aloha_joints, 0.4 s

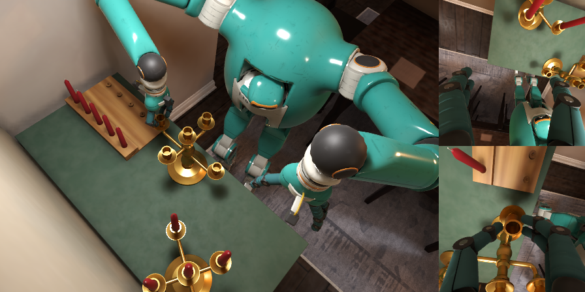R joints 117 83 -105 132 -82 69 64, 356 -238 201, 0 0 -100, -100 -7 0, 30, tips 0 -24 145, 12 23 146, -12 23 147. L joints 114 63 -61 84 -73 114 -37, 489 208 441, 0 0 -100, 0 -100 0, 126, tips 0 75 145, 12 -74 147, -12 -74 147. Torso joints 457. Base. Camera 746 138 1014, -44 -17 -88, -52 85 10
[1.994, 1.096, -1.060, 1.466, -1.273, 1.993, -0.652, 1.00, 0.000, 0.075, 0.145, 0.012, -0.074, 0.147, -0.012, -0.074, 0.147, 2.036, 1.457, -1.827, 2.306, -1.427, 1.200, 1.118, 0.24, 0.000, -0.024, 0.145, 0.012, 0.023, 0.146, -0.012, 0.023, 0.147, 0.457, 0.000, 0.000, 0.000]

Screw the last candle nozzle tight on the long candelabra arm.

[1.990, 1.094, -1.062, 1.465, -1.274, 1.991, -0.654, 1.00, 0.000, 0.075, 0.145, 0.012, -0.074, 0.147, -0.012, -0.074, 0.147, 1.989, 1.449, -1.776, 2.305, -1.436, 1.222, 0.290, 0.24, 0.000, -0.023, 0.146, 0.012, 0.023, 0.147, -0.012, 0.023, 0.147, 0.458, 0.000, 0.000, 0.000]
